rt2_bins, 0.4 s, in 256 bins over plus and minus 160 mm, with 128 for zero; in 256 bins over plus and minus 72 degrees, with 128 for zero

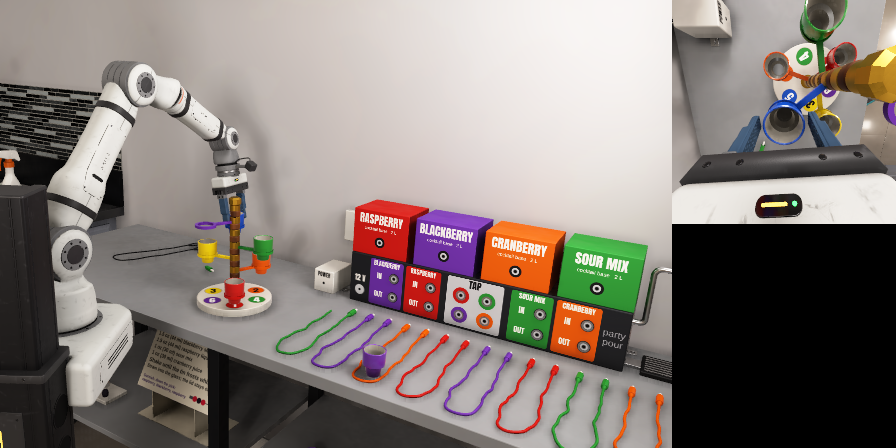R 533 -307 1090, -8 -15 -99, -88 47 0, 68. Base. Camera -1110 -522 1518, 97 -5 -26, -4 -100 5

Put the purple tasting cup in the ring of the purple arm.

0 126 131 182 128 128 128 70 128 128 128
